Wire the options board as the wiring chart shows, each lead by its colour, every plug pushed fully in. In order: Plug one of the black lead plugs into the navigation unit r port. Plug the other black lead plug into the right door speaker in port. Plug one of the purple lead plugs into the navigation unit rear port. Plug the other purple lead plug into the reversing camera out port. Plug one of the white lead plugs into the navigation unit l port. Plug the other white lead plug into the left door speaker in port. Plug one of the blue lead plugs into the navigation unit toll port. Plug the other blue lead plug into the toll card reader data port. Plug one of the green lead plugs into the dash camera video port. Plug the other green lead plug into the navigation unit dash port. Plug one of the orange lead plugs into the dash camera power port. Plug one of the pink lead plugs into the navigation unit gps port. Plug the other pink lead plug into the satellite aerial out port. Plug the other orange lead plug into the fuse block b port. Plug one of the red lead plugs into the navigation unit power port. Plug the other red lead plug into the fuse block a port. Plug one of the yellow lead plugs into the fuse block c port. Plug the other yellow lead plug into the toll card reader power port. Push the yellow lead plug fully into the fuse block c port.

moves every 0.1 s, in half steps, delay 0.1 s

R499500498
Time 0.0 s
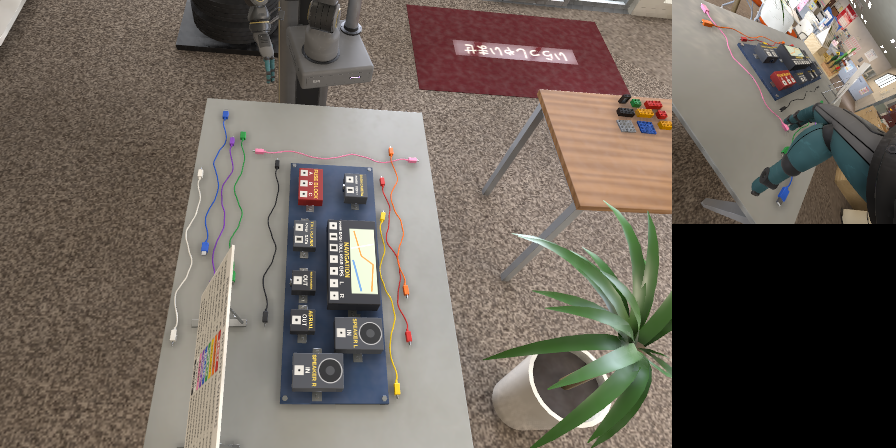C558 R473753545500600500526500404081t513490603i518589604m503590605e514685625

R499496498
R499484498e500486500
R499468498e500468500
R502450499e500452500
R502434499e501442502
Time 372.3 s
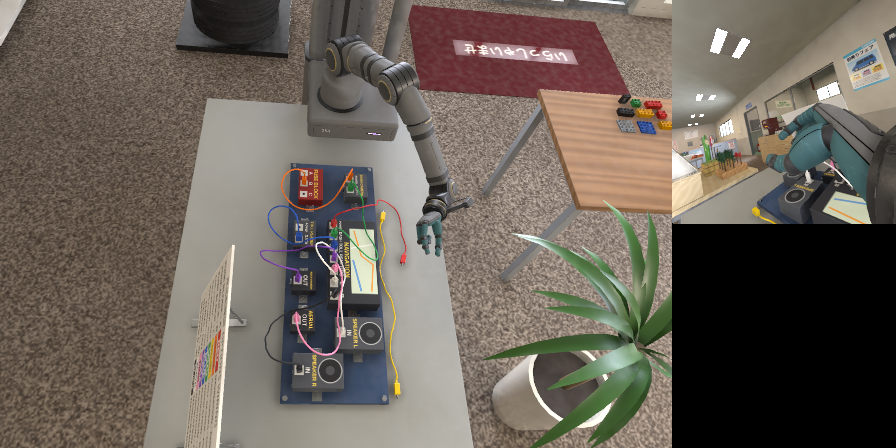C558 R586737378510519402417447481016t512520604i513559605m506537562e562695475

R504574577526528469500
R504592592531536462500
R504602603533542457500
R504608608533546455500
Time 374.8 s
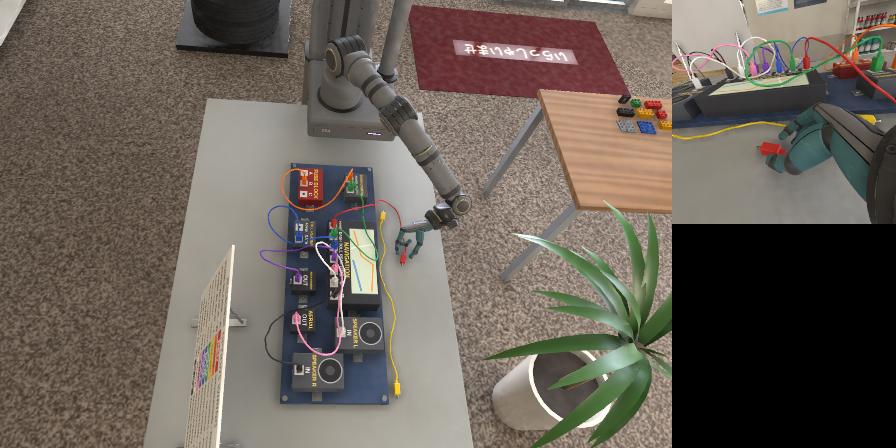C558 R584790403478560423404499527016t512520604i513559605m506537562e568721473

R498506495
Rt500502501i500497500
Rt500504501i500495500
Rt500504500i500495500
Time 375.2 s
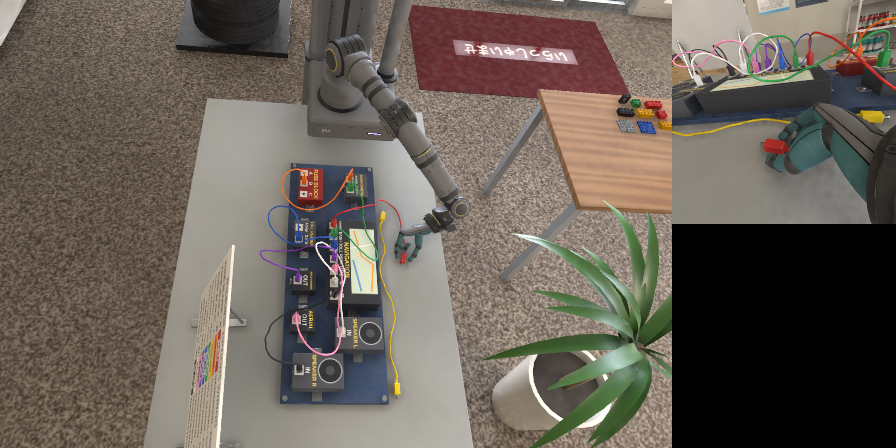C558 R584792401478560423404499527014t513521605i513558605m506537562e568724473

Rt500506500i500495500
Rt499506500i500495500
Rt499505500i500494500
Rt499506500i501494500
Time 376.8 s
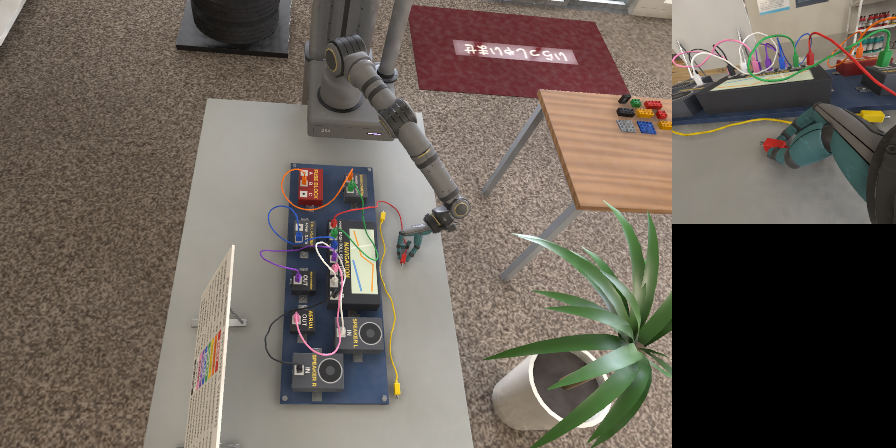C558 R584792401478560423404499526002t514529604i513550605m506537555e568724473

R497494499
R497472499m500501499
R497446499500498500500
R496418500501492506500
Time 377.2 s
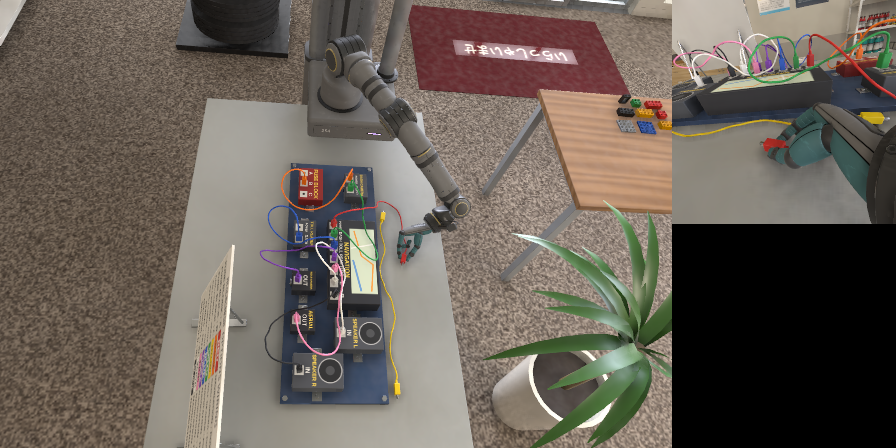C558 R584790401478560423404499526003t514529604i513550605m506537553e568723473

R493402499500484515500
R488400497500474530500
R482404495501462541500
R477414493500456550500
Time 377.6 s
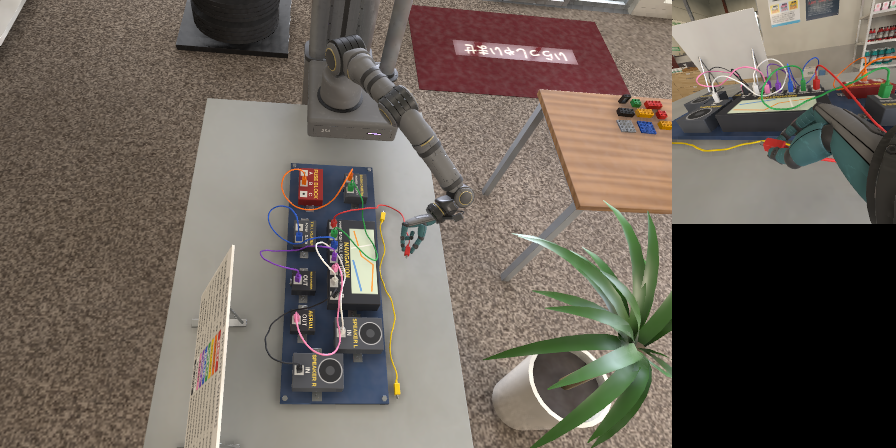C558 R583777401480558421402491518003t514529604i513550605m506538553e566712472

R477420493501452552500
R475426493500450555500
R476428495500450555500
R474430496501448556500
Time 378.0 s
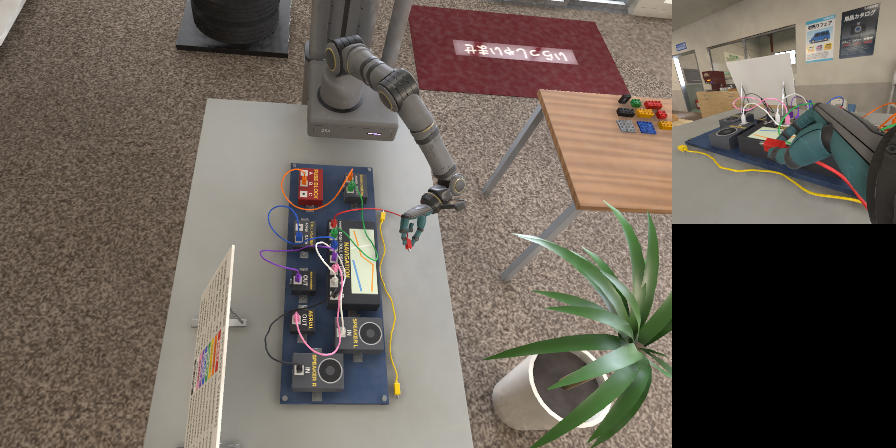C558 R580765400486554417407465494003t514529604i513550605m506538553e563699474

R472430497500448555500t501513496i502487495
R471430498500448555500t501512496i502488495
R470430500500448555500t501513496i503487495
R468430501500448555500t501512496i502489496
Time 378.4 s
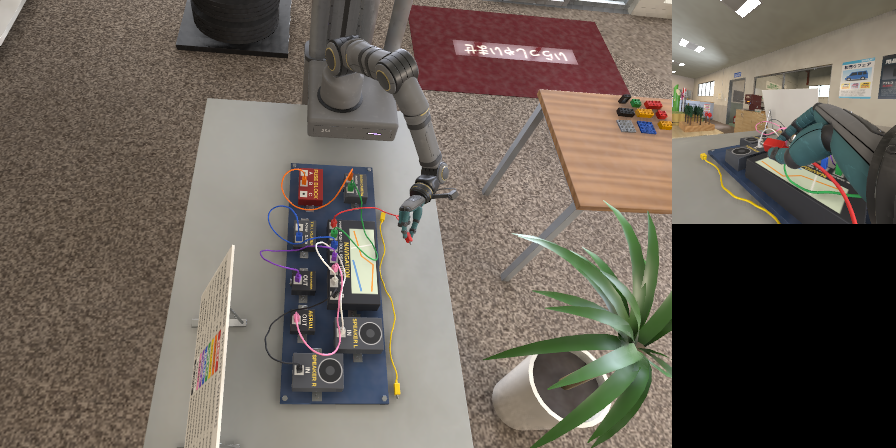C558 R577754399494551414425441470003t514528604i513550605m506538553e560688477

R466430502500448555500t500512496
R462428504497448554500t500513495i501487495
R461428506496450554500t500512496i501488496
R458428508491450554500
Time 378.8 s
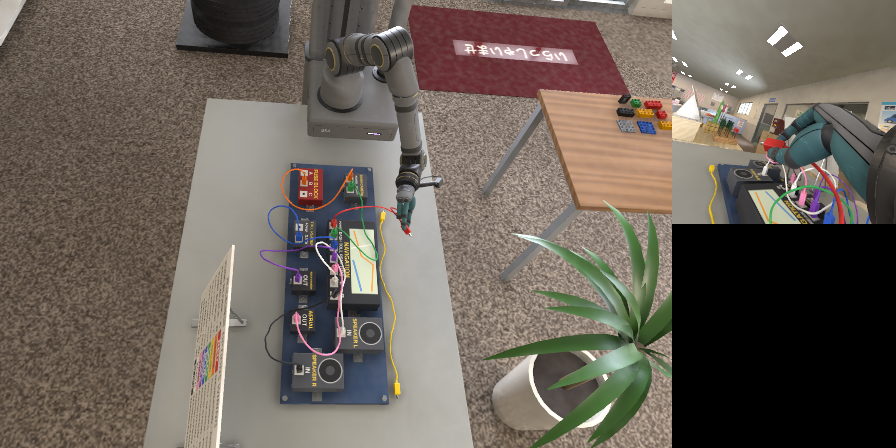C558 R572744399503550414455423454003t514528604i513550605m506538553e554677483

R457430511489450555500t501512496
R456432513488452556500t501515495i503486494
R454432516486452557500t501513496i502487495
R453436518484456557500t501516495i503485494
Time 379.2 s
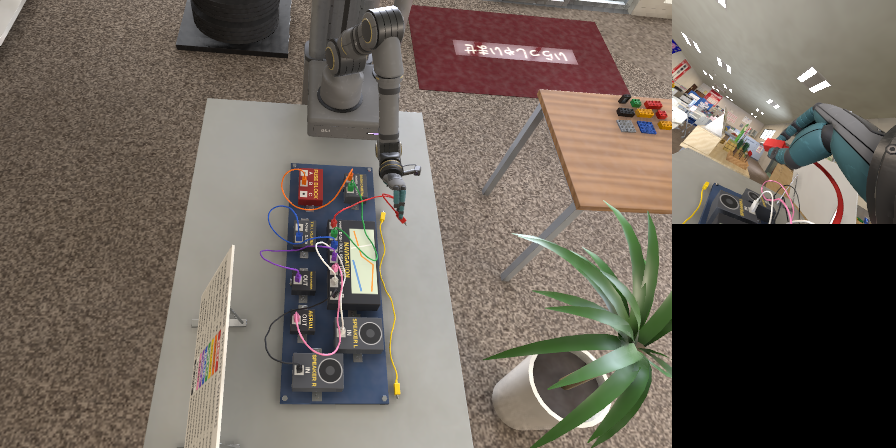C558 R567733401510548413491413451003t514528604i514550605m506538553e547668491

R453440518482456558500t502519493i503482493
R452446521481460561500t502521491i504480491
R451452524479460562500t502523490i503477489
R451458528479462562500t502525488i503475487
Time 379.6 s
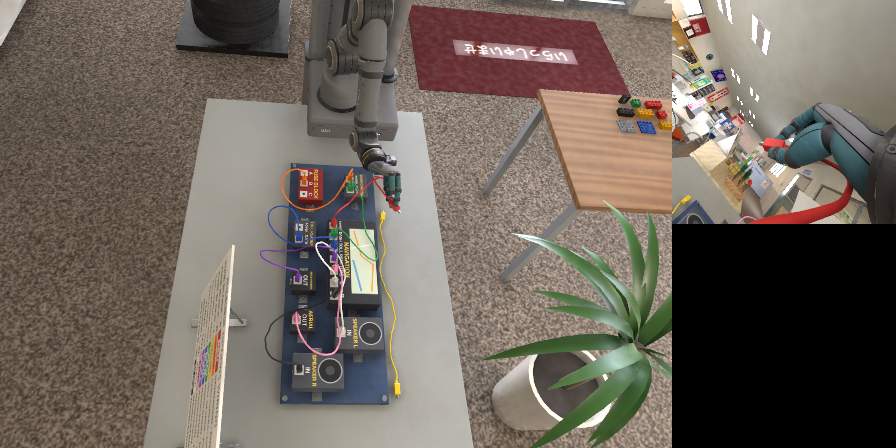C558 R561725403515544412523412460002t514529604i515550605m506538553e541662498

R452462530478464564500
R451468533480466564500
R450474535481468565500
R447482539481468565500
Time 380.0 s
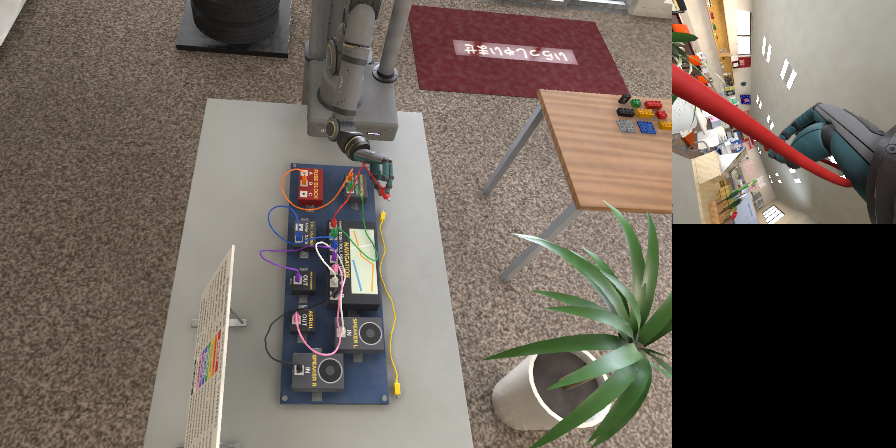C558 R553718408518540410561424479002t514529604i514550605m506538553e535658504

R446488541482470567500
R445494544484470568500
R444500547487472569500
R442508552490472570500
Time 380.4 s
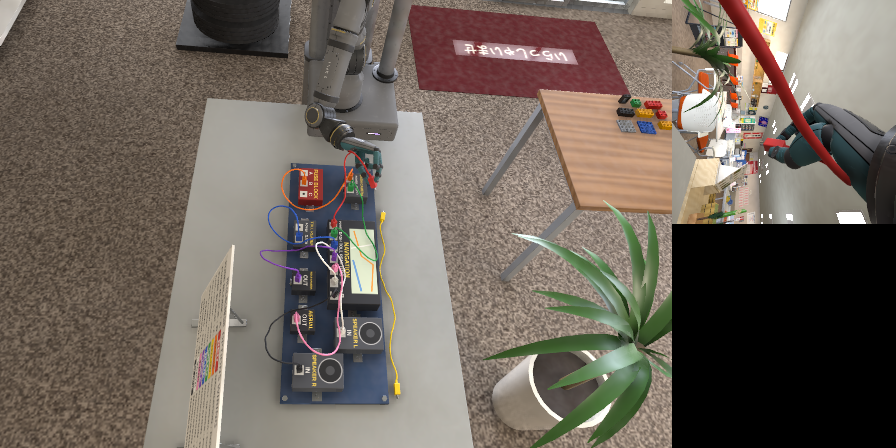C558 R545716415519538409585448496002t514530604i514550605m506538553e532656510

R441518559492472571500
R436528568498472569500
R431540576502472569500
R426556585509474566500
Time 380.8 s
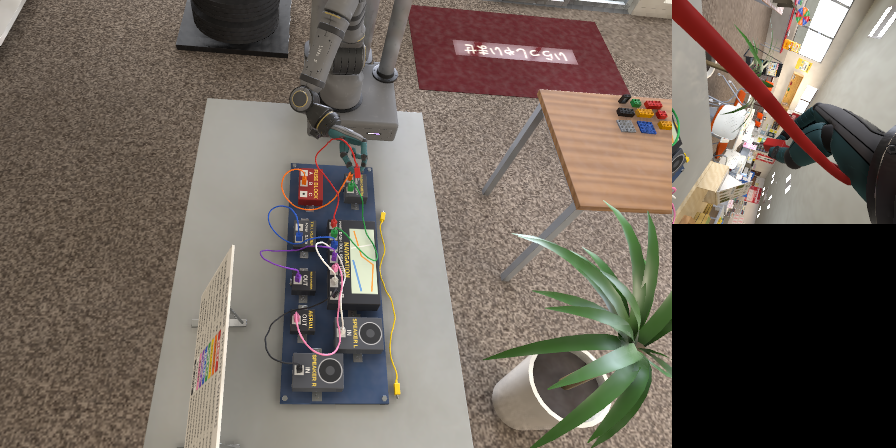C558 R537719424517540410598482511002t514530604i514550605m506538553e529655517

R425568592514476562500
R422580596521482552500
R427588596526486543500
R428594595531492530500
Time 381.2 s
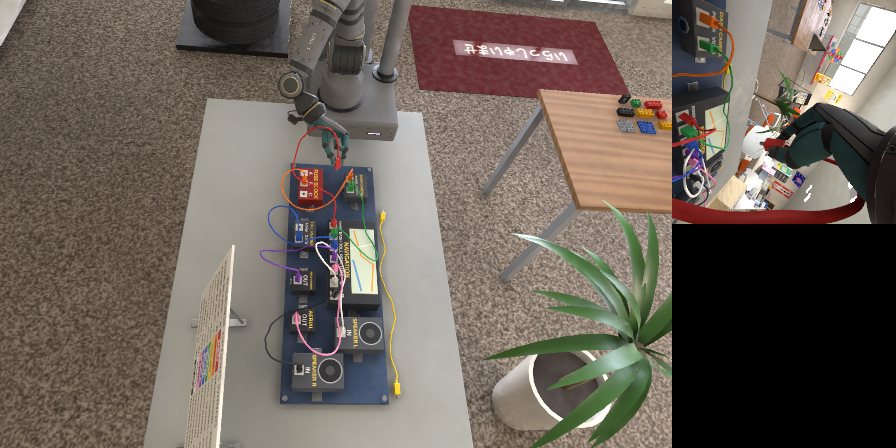C558 R525729438513551415597511522002t514530604i514550605m506538553e528654523

R433600595534496518500
R437604594537502505500
R441608589539508494500
R446612585539514485500
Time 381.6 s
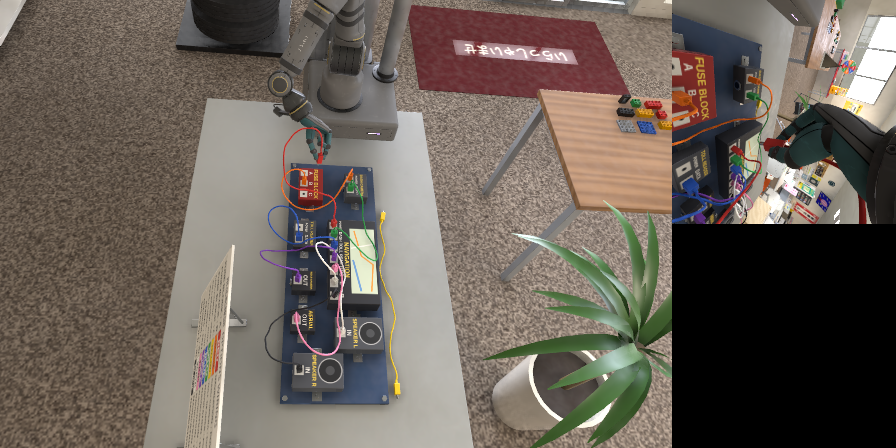C558 R515744452509565424595517526002t514530604i514550605m506538553e527654522

R452612578538516481500
R461608565529514483500
R471600548522512486500
R484590529t503524489
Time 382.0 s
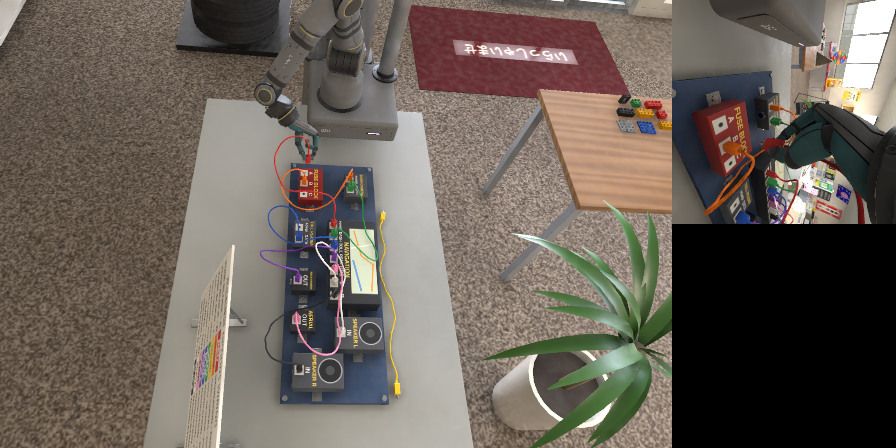C558 R508761464511576436598504521002t514530604i514550605m506538553e522659506

R491576515
R496554506t503521491i504477489
Rt501514495i502485494
Rt501510497i502488496
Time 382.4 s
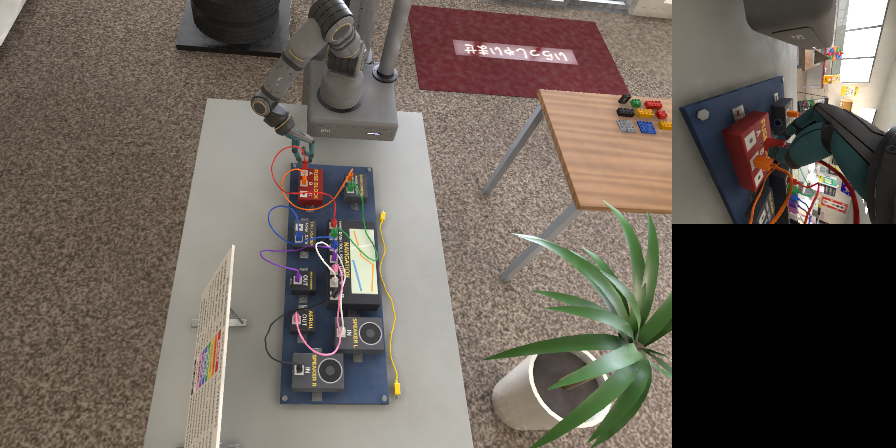C558 R507772467512578439598500519002t515529604i513550605m506538553e516666493

Rt500511497
hold
hold
hold
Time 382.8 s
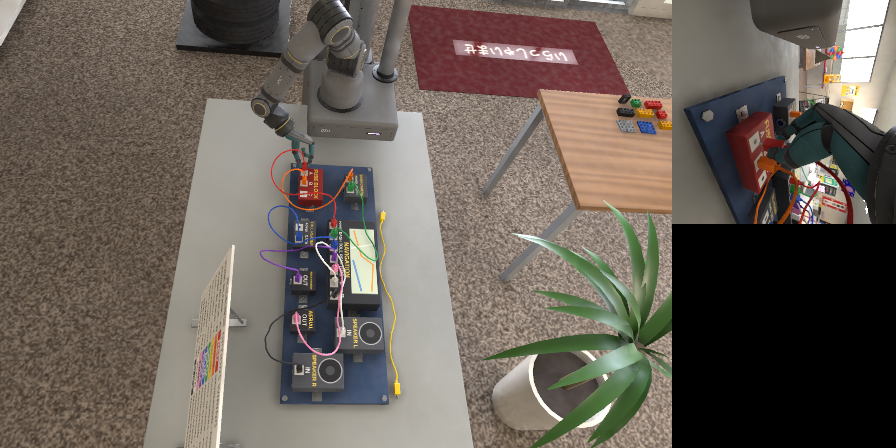C558 R507773467511579439598500519003t515528605i514550605m506538553e516667492

R503504497503500501500
R503508497503500503500
R503510497
R501510497503500503500
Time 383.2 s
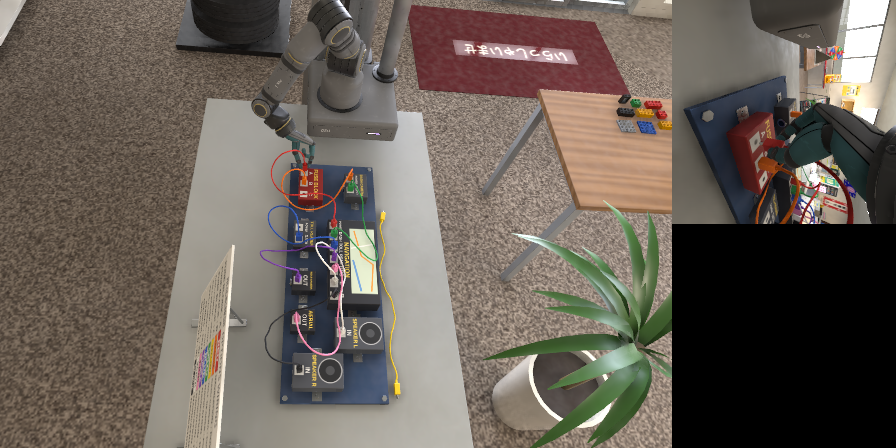C558 R507774467511579440598501519003t515528605i514550605m506538553e516667492

R501508497
R499508498
R500508500
R500508500
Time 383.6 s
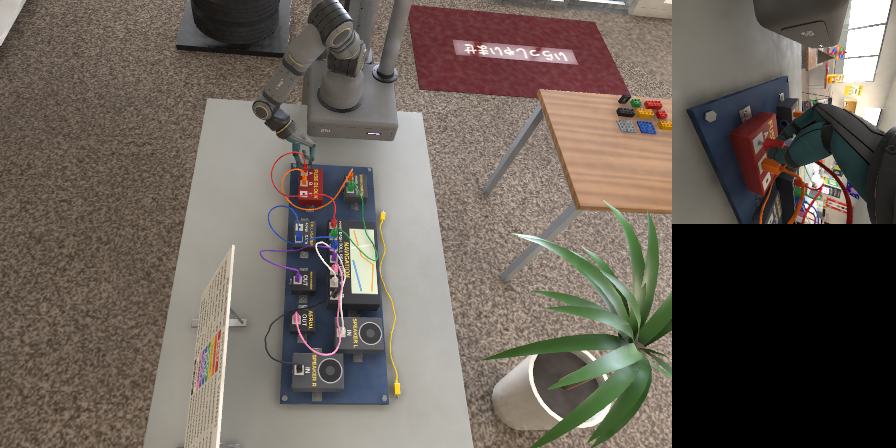C558 R507775466510580441598501519003t514528605i514550605m506538553e516668491

R500508500
Rt502513496i502487495
Rt502516494i502484493
Rt503519493i502482492
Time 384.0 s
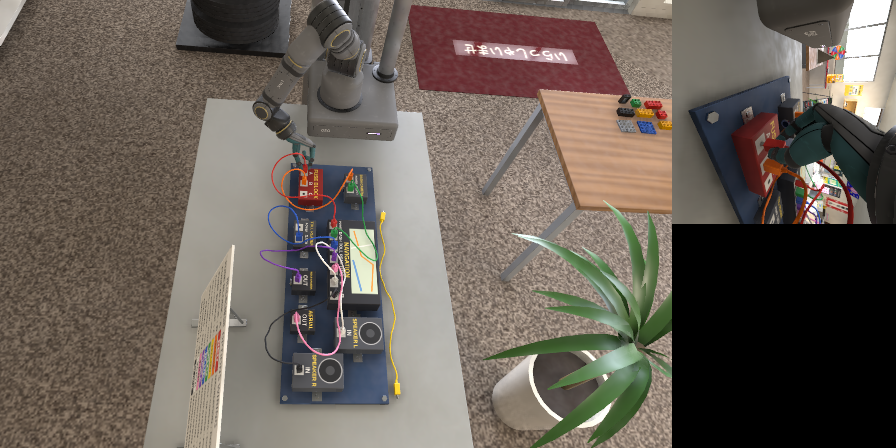C558 R507776467510580441598501519003t514528605i514550605m506538553e516668490

R499502498t503521491i503480490
Rt504524490i505478490
Rt504526488i505476488
hold
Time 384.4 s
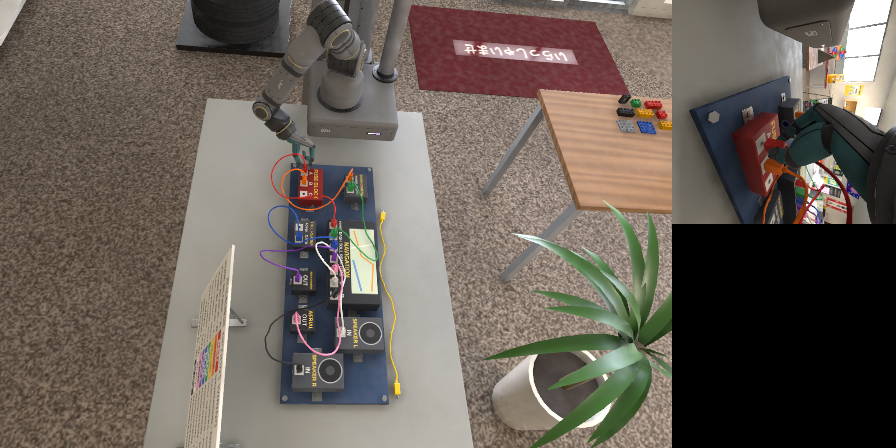C558 R507776466510580441598501518002t514529604i513549605m506538553e515668490

hold
hold
R499506498t505530484i507471483
R497510499t505531483i507470482
R496514500
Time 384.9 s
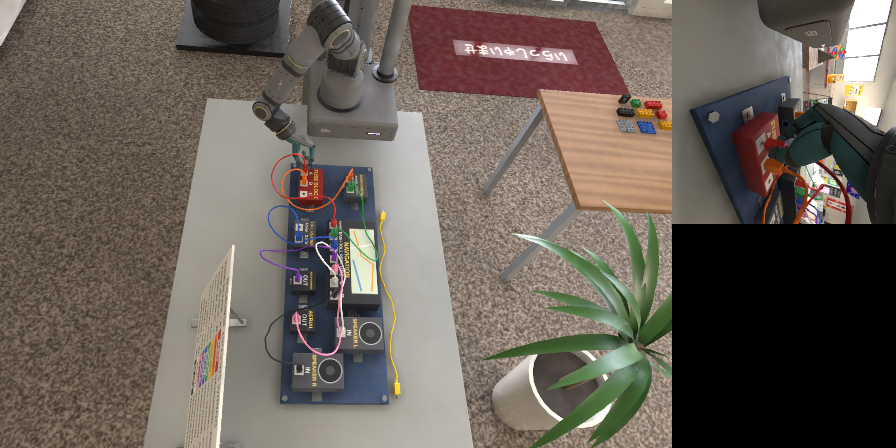C558 R507776466510580441598501519002t514529604i513549605m506538553e515668490

R496516500
R493518499
R492520497
R491522495
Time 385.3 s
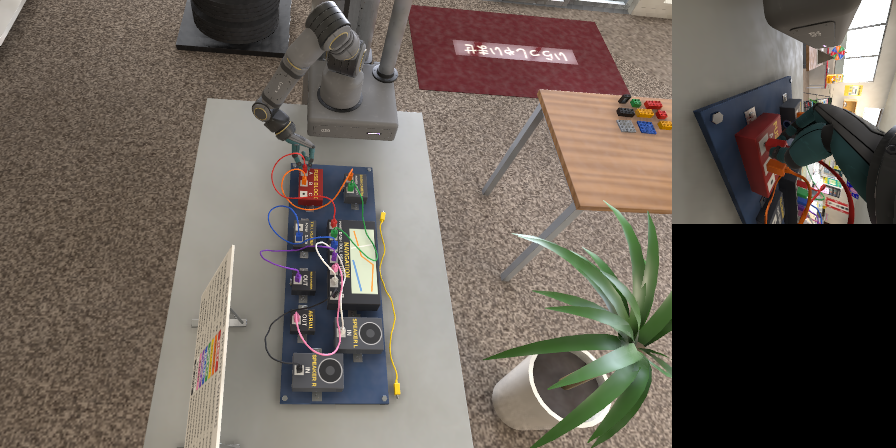C558 R507777467510580441598501519001t513530604i513550605m506538553e515670489

R494518496
hold
Rt504530484
hold
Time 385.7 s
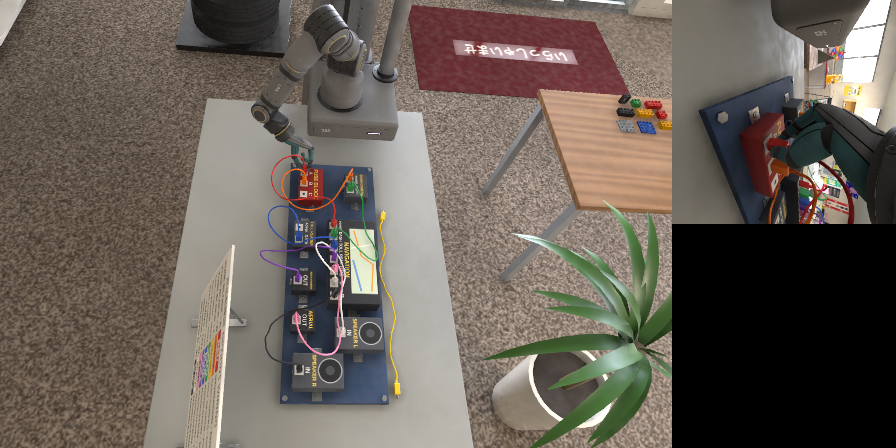C558 R506779467511580441598501519001t512531603i513551605m506538553e514671488

R497512497
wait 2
R497506497t503516494i503482493
R497504499t501500500i500499500
R499502498t500499500i500501500
R499502498t500498500i500501500
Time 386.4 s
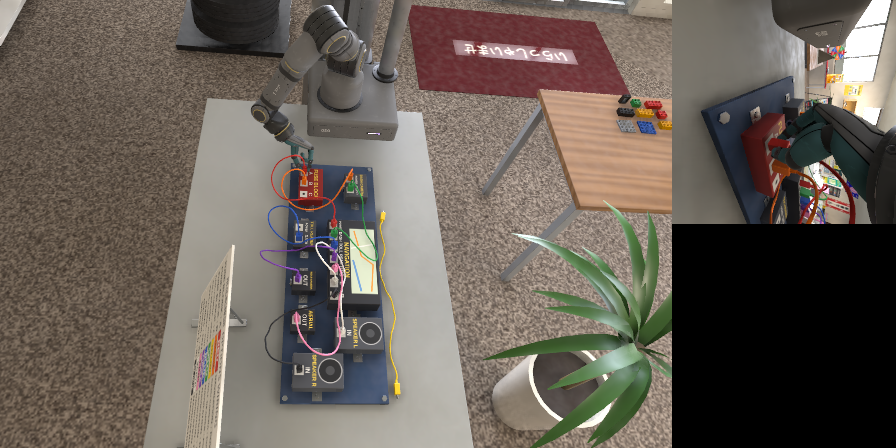C558 R506779467510580441598501518002t511531603i513553606m506538553e513671488

Rt500498500
Rt500497500i500501500
Ri500502499
hold
hold
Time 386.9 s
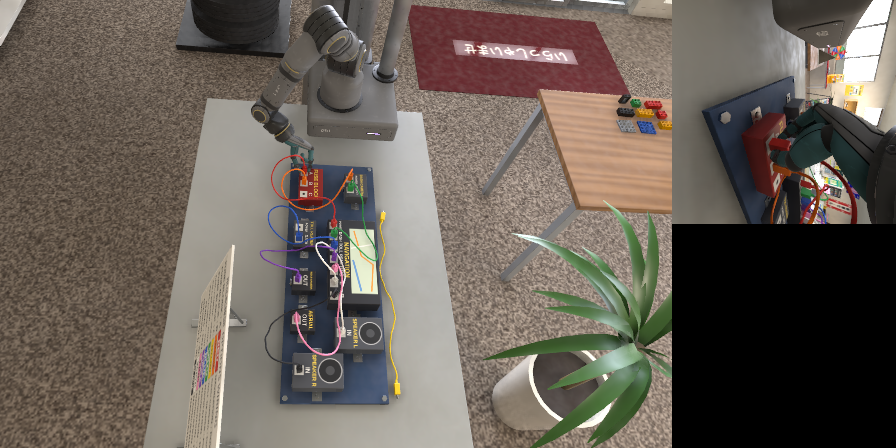C558 R506779467510580441598501519007t510528603i513555606m506538553e514671488

R499496503t501498500i500499500m500499503
R496480515t502497501m500500505
R492460532m500500505
R489436540501502502500t501498501m500500502
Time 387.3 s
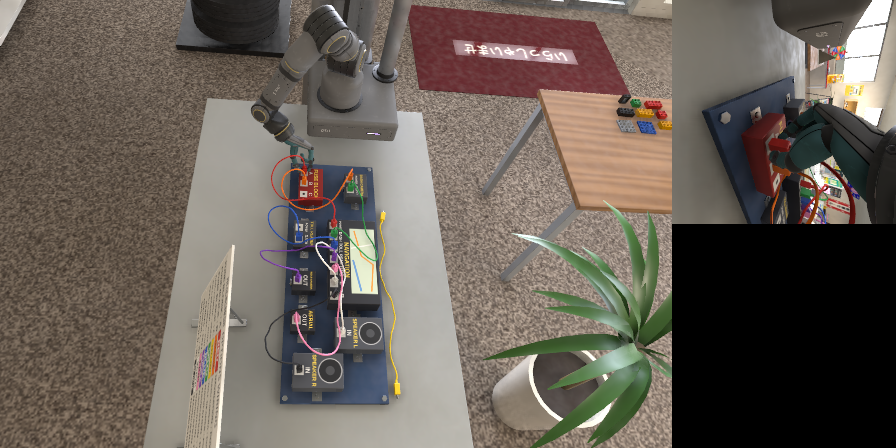C558 R506779467510580441598501519008t511526603i513556605m506537555e514671488

R487418539504506505500t500495500i500503500m499500502
R486400508510512509500t500495500i500504500
R488386473516520512500m500500502
R495380439524530509500t501498500m500500502
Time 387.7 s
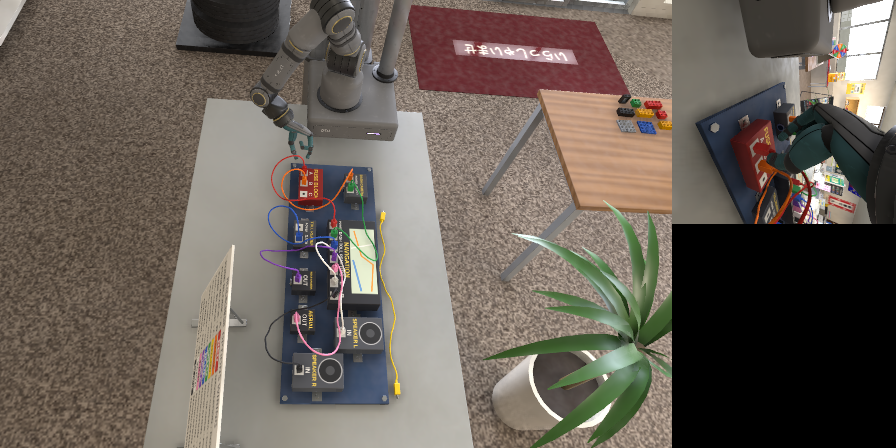C558 R504768473507581442599503516014t512521604i513558605m505537559e518662499

R505378417528536505500m500500502
R519382404531542497500m500500502
R533386398533546490500
R553398393537548484500
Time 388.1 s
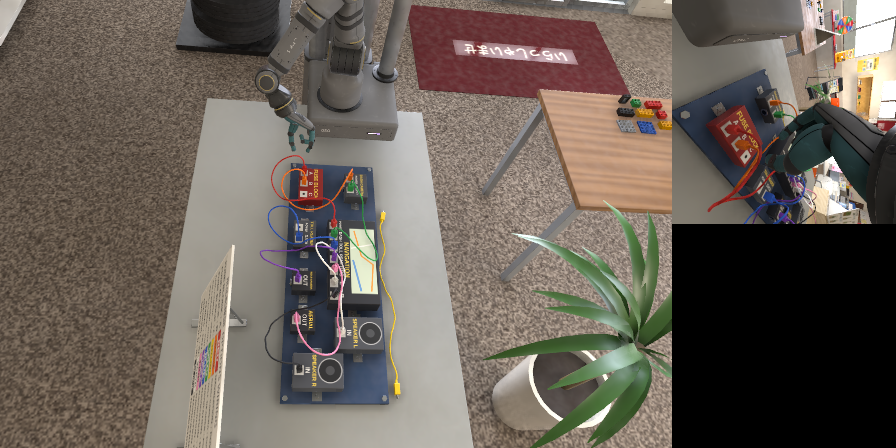C558 R503753465496587451600506504017t513519604i513560605m505537561e526655518

R569410393540548478500m500500501
R589428395543544474500
R604446399544538472500
R617468409547530473500
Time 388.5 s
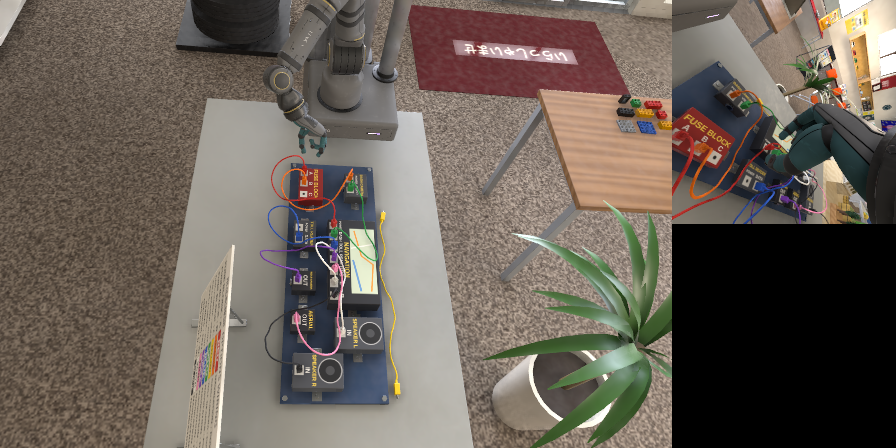C558 R512736448494596473598500478017t513519604i513560605m505537562e528654520

R627488417546522475500
R633506426546512480500
R637518433543506483500
R639530443538500487500
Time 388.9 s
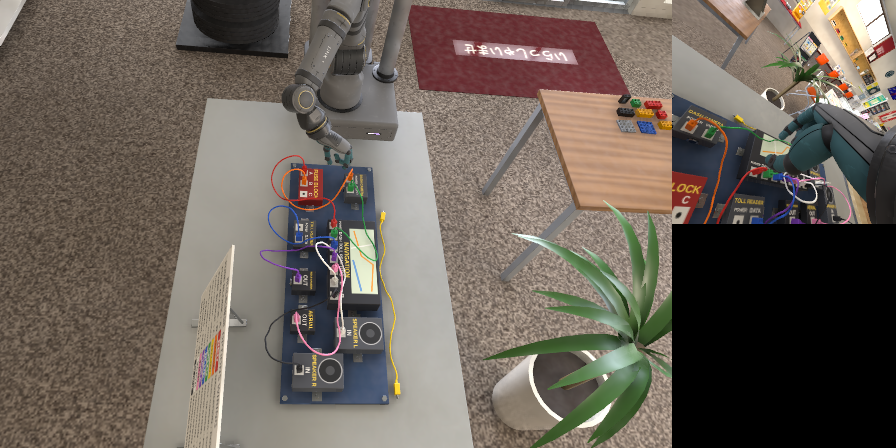C558 R530733436505600497593494464017t513519604i513560605m505537562e531657509

R639540449535496489500
R640548456532494493500
R638554461529490496500
R638556465523488498500
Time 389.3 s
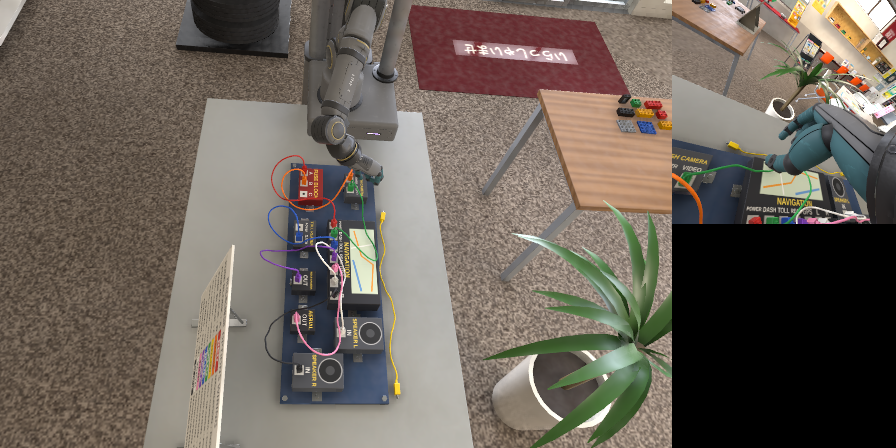C558 R548737429510598515593496464017t513519604i513560605m505537562e537662496

R638560470519486498500
R637564472515484500500
R637566474513484499500
R634570478509482500500
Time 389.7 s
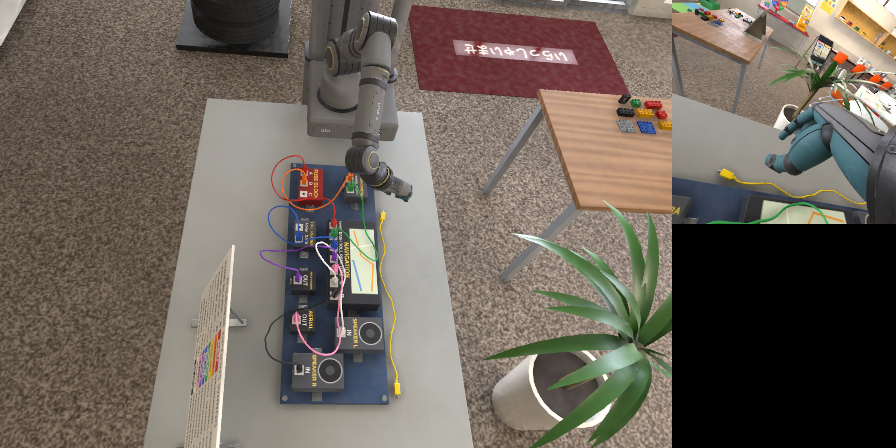C558 R571746423509595529596500470017t513519604i513560605m505537562e545671486

R634572482506482499500
R627574485502482499500
R620572489499482498500
R599560491497484499500
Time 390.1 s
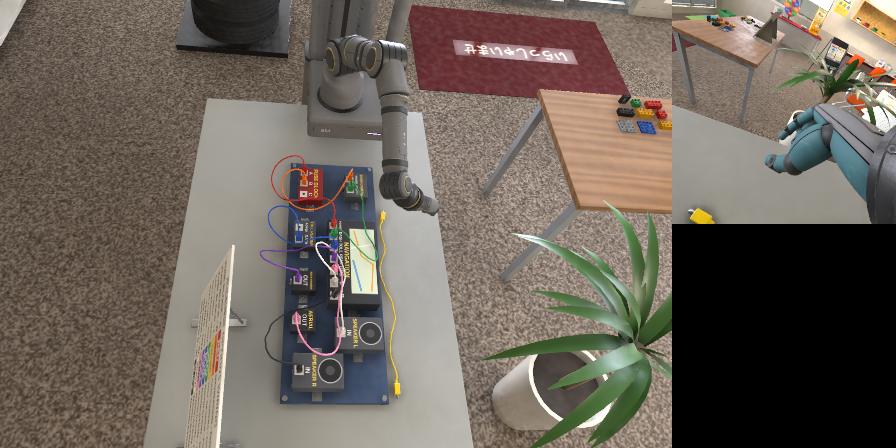C558 R592757420506594535598501480017t513519604i513560605m505537562e553683478

R576548495497488499500
R547530497497492499500
hold
hold
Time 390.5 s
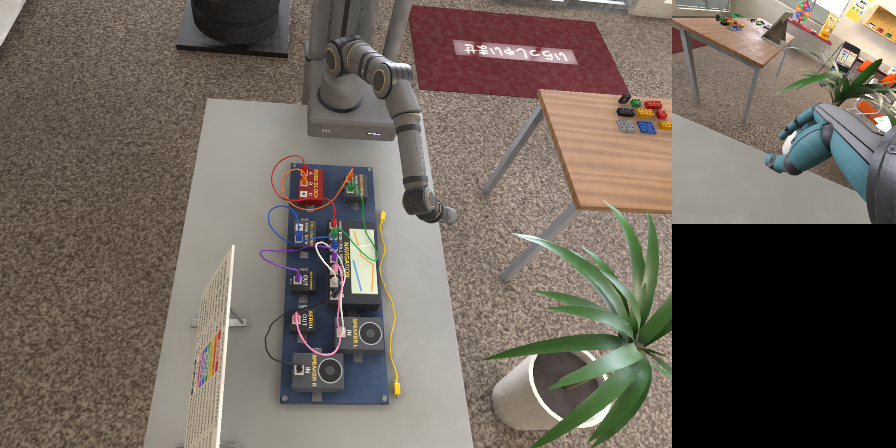C558 R605765419503594534599501487017t513519604i513560605m505537562e558693474

R502500499
hold
hold
B500499499
B495492493
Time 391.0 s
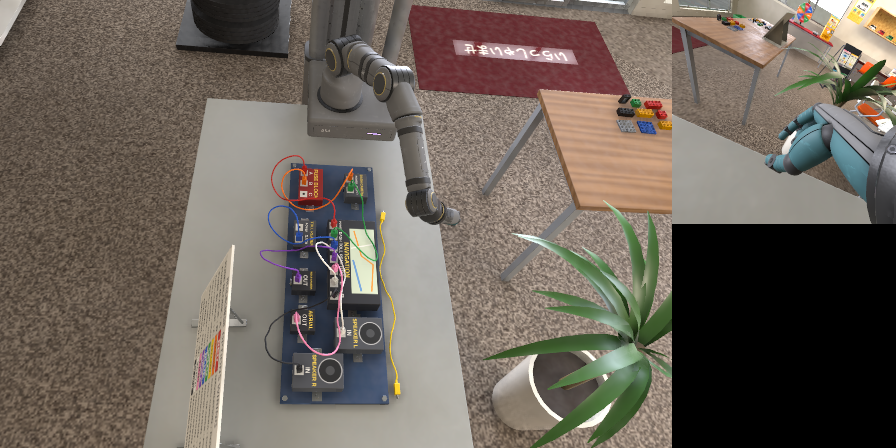C558 R606766419504594534599501488017t513519604i513560605m505537562e559694473

B487479483
B478466472
B473458466
B473456464
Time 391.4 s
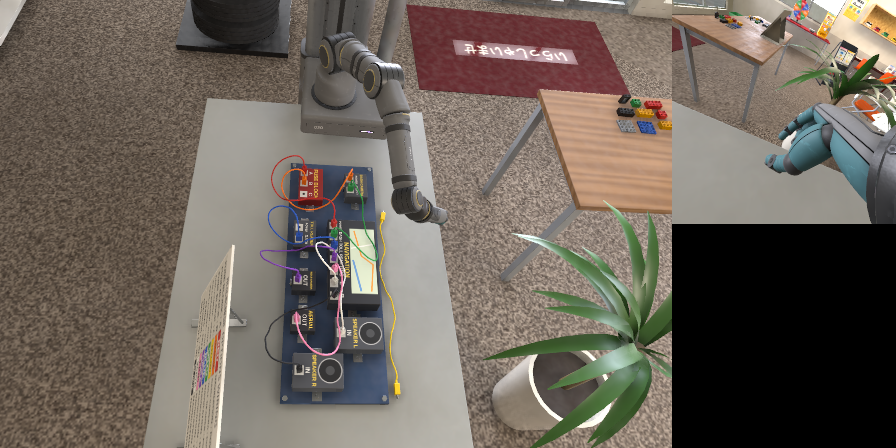C558 R594766420505594534599501484017t513519604i513560605m505537562e549694477

B476461469
B484473478
B492488490
R505502498
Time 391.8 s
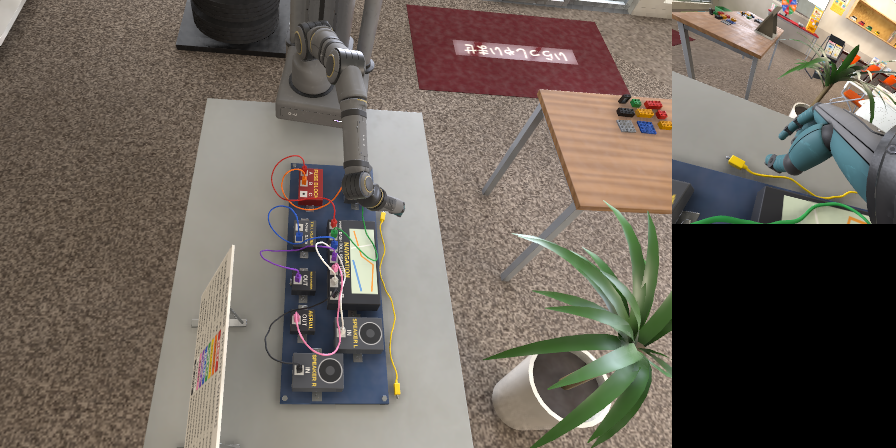C558 R567765425508594533597500475017t513519604i513560605m505537562e528694485

hold
hold
hold
R497512499
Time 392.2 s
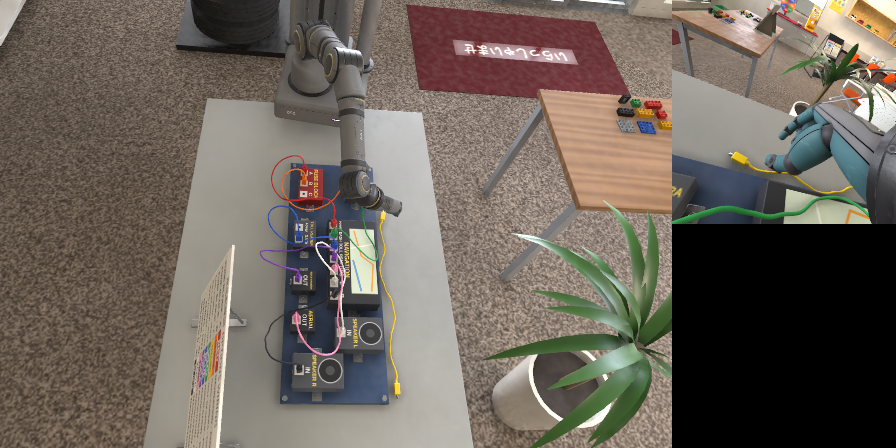C558 R567766425508594533597501475017t513519604i513560605m505537562e527694486

R497526499
R497536497
R497536497499500498500
hold
